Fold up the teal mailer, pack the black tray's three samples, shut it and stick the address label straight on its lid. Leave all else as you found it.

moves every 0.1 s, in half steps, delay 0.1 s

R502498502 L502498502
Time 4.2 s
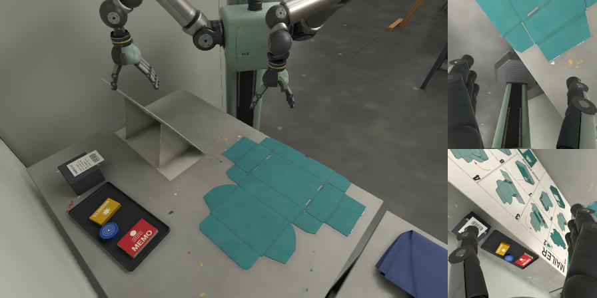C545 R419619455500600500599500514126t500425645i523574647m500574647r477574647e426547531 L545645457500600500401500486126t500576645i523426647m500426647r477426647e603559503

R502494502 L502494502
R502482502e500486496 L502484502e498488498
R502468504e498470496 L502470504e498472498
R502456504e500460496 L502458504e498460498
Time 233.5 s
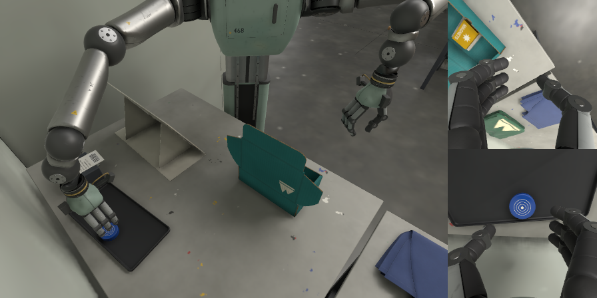C545 R404669350500600500579500439079t500451645i523547646m500547647r477547647e421568418 L604632404492599492600508505040t500530645i523472646m500472646r477472646e662547458

hold
R500524504500498500500t500502500i500499500m500498500r500498500e525534487
R500550504t500504500i500497500
R502562504t500502500i500499500r500499500
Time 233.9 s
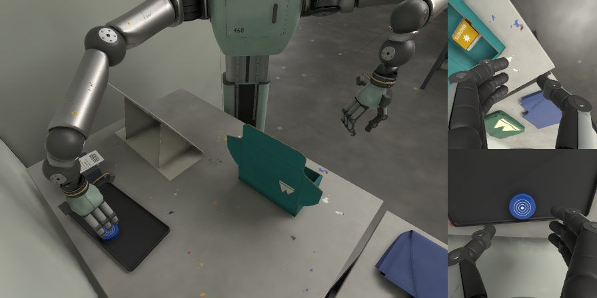C545 R403670350500600500580500439078t500451645i523547646m500547647r477547647e423570418 L603631404492599492600508505040t500530645i523472646m500472646r477472646e662546458

R502558500t500503500i500498500r500499500
R500544502t500500501i500500501
R500530502t500499500
R502524504t500499500
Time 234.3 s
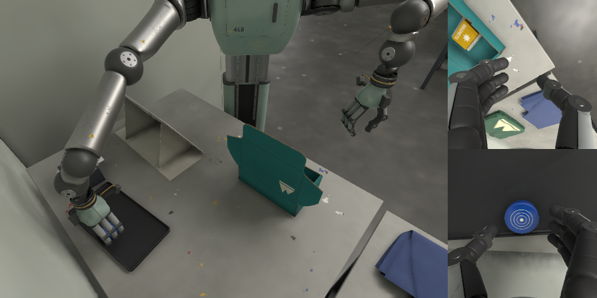C545 R403683350500600501580500440074t500454645i523545646m500545647r477546647e431582416 L604632404492599492600508505040t500530645i523472646m500472646r477472646e662546458

R502522504
R502512504
R502502504
hold
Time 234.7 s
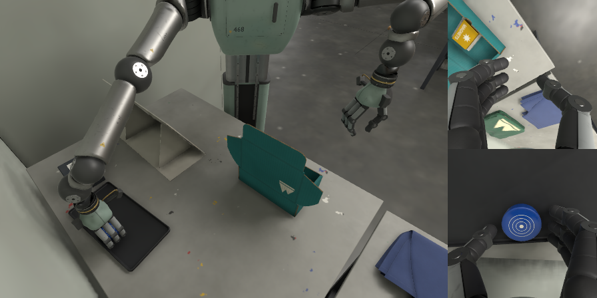C545 R403688350500600501580500440075t500453645i523545647m500545647r477546647e435588416 L604631404492599492600508505040t500530645i523472646m500472646r477472646e662546458

hold
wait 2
R502496506
R502494508
hold
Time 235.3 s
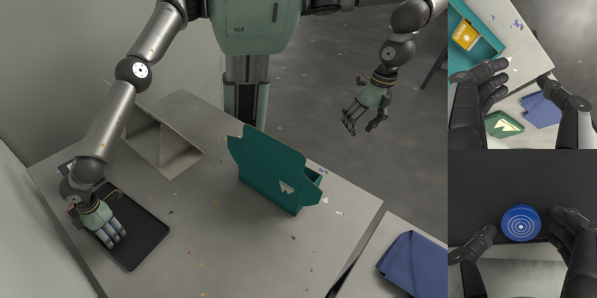C545 R403688350500600500580500440075t500453645i523545647m500545647r477546647e435588416 L604631404492599492600508505040t500530645i523472646m500472646r477472646e662546458

hold
hold
R502500506
R502502506
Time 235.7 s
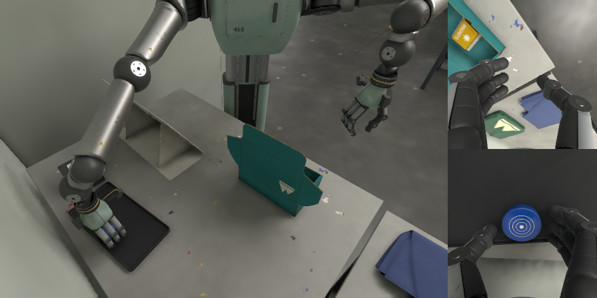C545 R403688350500600500580500440075t500453645i523545647m500545647r477546647e434587416 L604631404492599492600508505040t500530645i523472646m500472646r477472646e662546458

R502504506
R500504504
R502504504
R502504504
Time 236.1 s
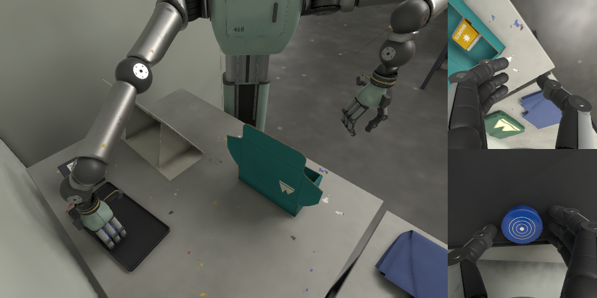C545 R403690350500600501580500440075t500453645i523545647m500545647r477546647e435589416 L604631404492599492600508505040t500530645i523472646m500472646r477472646e662546458

R502496506
Ri500501500
hold
hold
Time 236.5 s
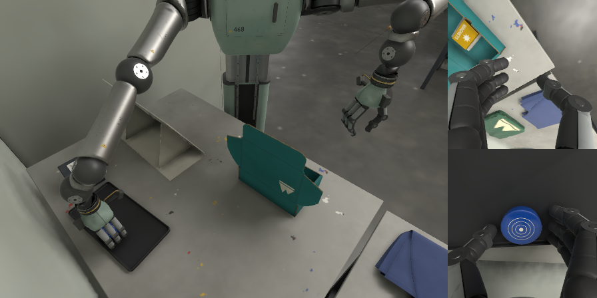C545 R404690350500600500580500440075t500453645i523545647m500545647r477546647e435589416 L604632404492599492600508505040t500530645i523472646m500472646r477472646e662546458

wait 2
Rm500499500
Rt500503500i500497500m500496500r500496500
Rt500504500i500496500m500495500r500495500
Rt500504500m500495500
Rt500504500i500496500m500495500r500495500
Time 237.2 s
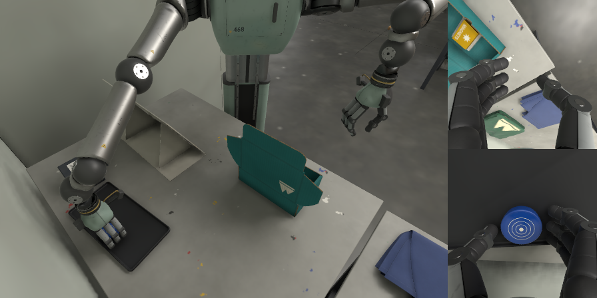C545 R403690350500600501580500439070t500455645i523543647m500542647r477542647e435589416 L604631404492599492600508505040t500530645i523472646m500472646r477472646e662546458

Rt500505500i500495500m500495500r500495500
Rm500495500r500495500
Rt500505500i500495500m500495500r500495500
Rt500505500i500495500m500495500r500495500
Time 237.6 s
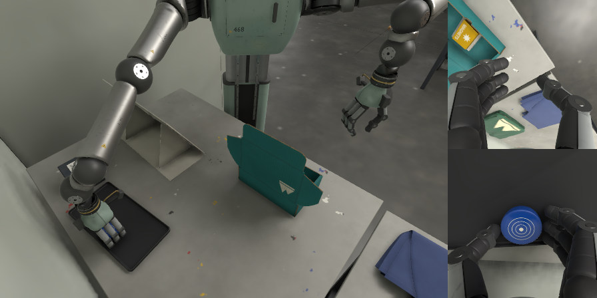C545 R404690350500600501580500439060t500459645i523539647m500537647r477537647e435589416 L604631404492599492600508505040t500530645i523472646m500472646r477472646e662546458

Rt500505500i500495500m500495500r500495500
Rt500505500i500495500m500499500r500495500
Rt500500499i500495500r500495500
Rt500499500i500494500r500495500
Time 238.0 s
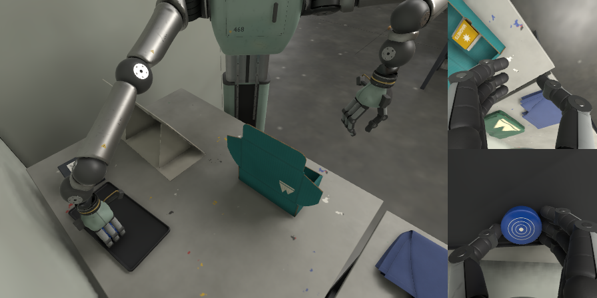C545 R403690350500600501580500439055t500462645i523533647m500535647r477532647e435589416 L604631404492599492600508505040t500530645i523472646m500472646r477472646e662546458

Ri500494500r500495500
Ri500494500r500494500
Ri500494500r500494500
Ri500499500r500494500
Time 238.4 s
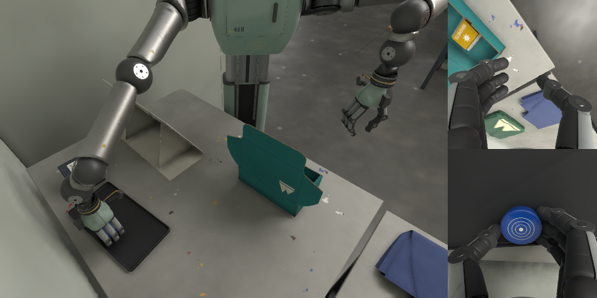C545 R404690350500600501580500440056t500461645i523528647m500535647r477526647e435589416 L604631404492599492600508505040t500530645i523472646m500472646r477472646e662546458

Rr500494500
Ri500500499r500494500
Rt500505499i500495499m500498500r500498499
Rt500511498i500492498m500495499r500497498
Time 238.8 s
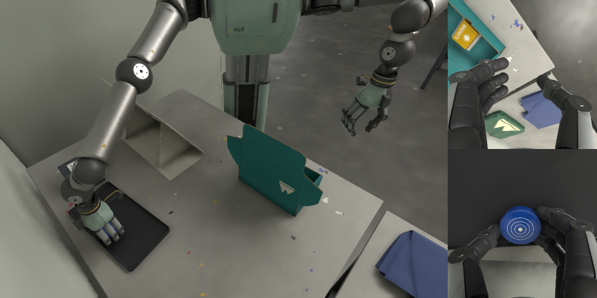C545 R404690350500600501580500439056t500460645i523527647m500534647r477521647e435589416 L604631404492599492600508505040t500530645i523472646m500472646r477472646e662546458

Rt500517497i500490498m500492499r500494498
Rr500493498
Rt500516497i500490498m500492499
Rt500516497i500489498r500493498
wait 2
R500462506
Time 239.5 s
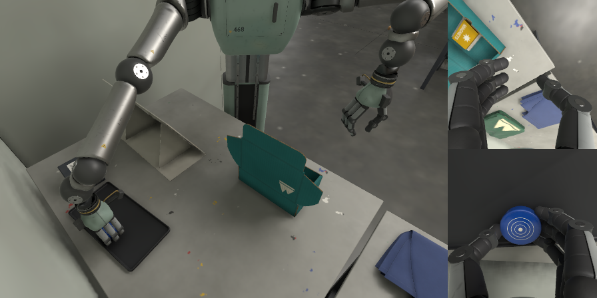C545 R403690350500600501580500439052t500463645i523525647m500533646r477521646e435589416 L604631404492599492600508505040t500530645i523472646m500472646r477472646e662546458

R502424508500502500500e452428501
R507404510
R517404517
R531410522
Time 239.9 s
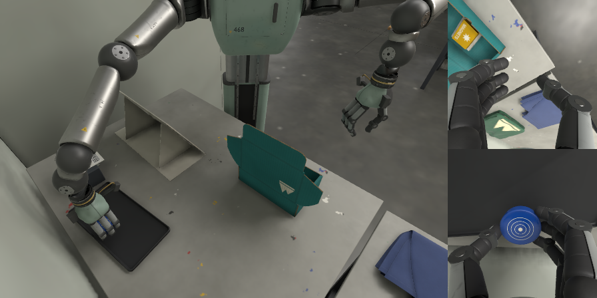C545 R404677350500600500579500439052t500463645i523525647m500532646r477521646e425576417 L604632404492599492600508505040t500530645i523472646m500472646r477472646e662546458

R547416527500502500500
R562428533502504500500
R572436536e473456521
R580442538500504498500e481452519
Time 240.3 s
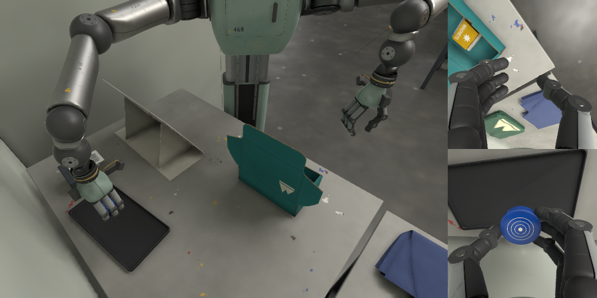C545 R413658355499600499578500438052t500463645i523525647m500532646r477521646e411562425 L603631404492599492600508505040t500530645i523472646m500472646r477472646e662546458

R584448543e489454513
R586450545502504498500e498460508
R586448543502504500500e506456502
R584450543500504500500e510454501
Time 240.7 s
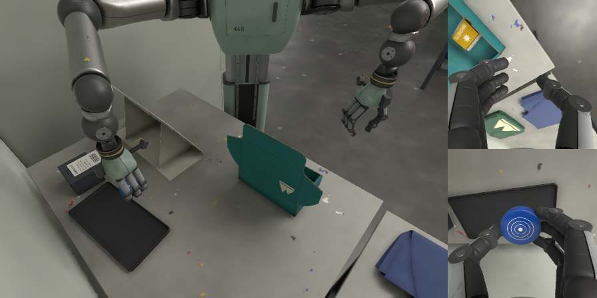C545 R431646364500600499577500436052t500463645i523525647m500532646r477521646e407551430 L604631404492599492600508505040t500530645i523472646m500472646r477472646e662546458

R584448543500504498500e514454499
R584450545502504498500e518456497
R584454547502504500500e520464493
R583460555500504500500e522458495
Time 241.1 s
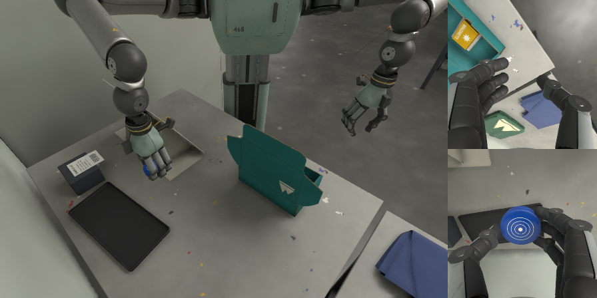C545 R449636373500600499575500433052t500463645i523525647m500532646r477521646e409541431 L604632404492599492600508505040t500530645i523472646m500472646r477472646e662546458

R583466561e522462495
R578474566e520474493
R576482570e521482491
R574486574e529468492
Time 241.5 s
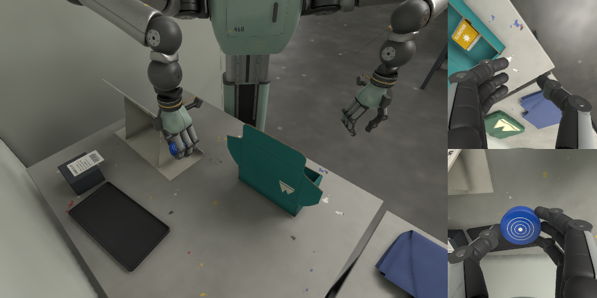C545 R467629386499600499573500432052t500463645i523525647m500532646r477521646e413534430 L604632404492599492600508505040t500530645i523472646m500472646r477472646e662546458

R572488576e533468490
R572490576e535478484
R574494576e541486478
R578496572500500498500e552488473
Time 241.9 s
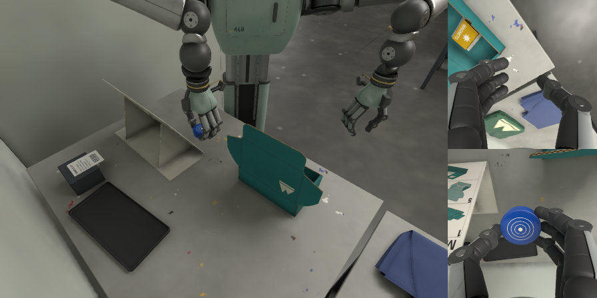C545 R483626403499600499573500432052t500463645i523525647m500532646r477521646e420528428 L604632404492599492600508505040t500530645i523472646m500472646r477472646e662546458

R582502569e564492467
R585506565e576496462
R587512561e586500461
R590520547e596508461
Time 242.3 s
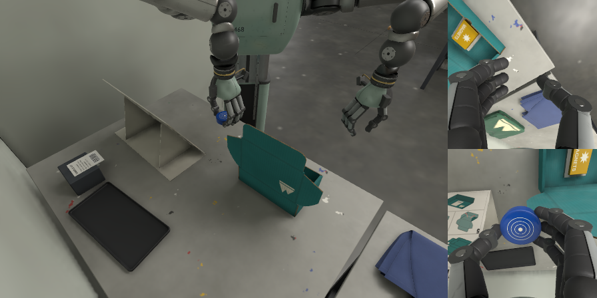C545 R501627418499600499573500432052t500463645i523525647m500532646r477521646e434525421 L604631404492599492600508505040t500530645i523472646m500472646r477472646e662546458

R591532529e600520463
R584544499e592532467
R574554472e576552468
R565560453e564562471
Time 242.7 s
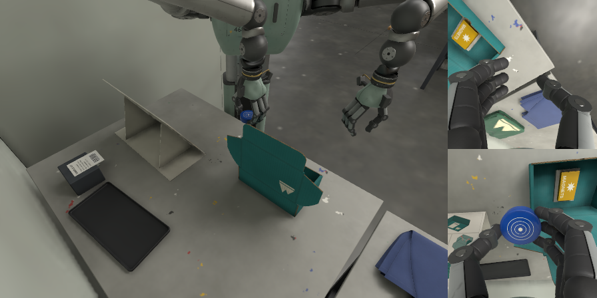C545 R521634424499600500573501432052t500463645i523525647m500532646r477521646e456529413 L604632404492599492600508505040t500530645i523472646m500472646r477472646e662546458

R559562447e559558479
R555562445e561548487
R555562445
R553564447
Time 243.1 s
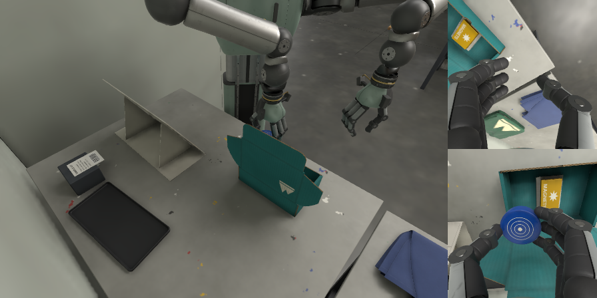C545 R535647413499600501573501432052t500463645i523525647m500532646r477520646e470541409 L604632404492599492600508505040t500530645i523472646m500472646r477472646e662546458

R549568453
R534570466
R521574477e540550502
R511570487
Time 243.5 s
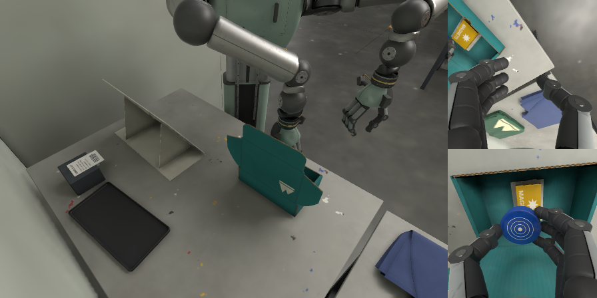C545 R546663402499600501573501432052t500463645i523525647m500532646r477520646e483553408 L604632404492599492600508505040t500530645i523472646m500472646r477472646e662546458

R504564492
R500550498
R498536502
R498518502498500500500
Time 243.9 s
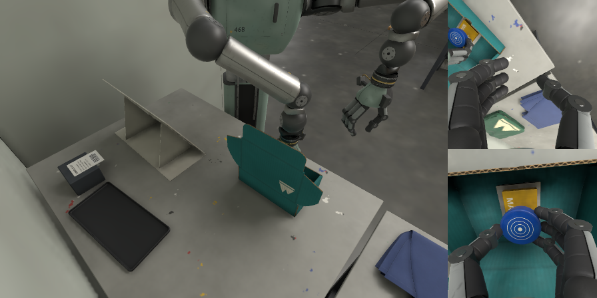C545 R548677400500600501573501432052t500463645i523525647m500532646r477520646e488563409 L604632404492599492600508505040t500530645i523472646m500472646r477472646e662546458

R498504502
hold
hold
hold
hold
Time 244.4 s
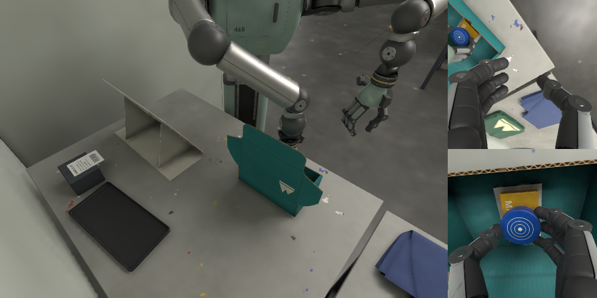C545 R548680400500600500573500432052t500463645i523525647m500532646r477520646e488564409 L604632404492599492600508505040t500530645i523472646m500472646r477472646e662546458

R496498500
R494500498
hold
R498498502
hold
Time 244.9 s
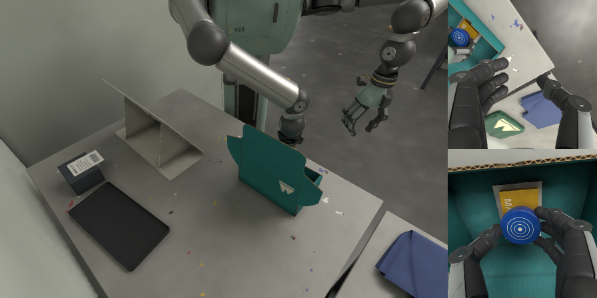C545 R548680399500600500573500432052t500463645i523525647m500532646r477520646e488565409 L604632404492599492600508505040t500530645i523472646m500472646r477472646e662546458

hold
R498500502
R498504502
R498508502
R498508502
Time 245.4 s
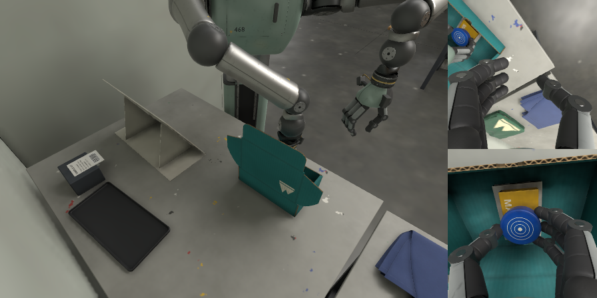C545 R548681400500600500573500432052t500463645i523525647m500532646r477520646e488565409 L604632404492599492600508505040t500530645i523472646m500472646r477472646e662546458

R498508502
R498498502
hold
hold
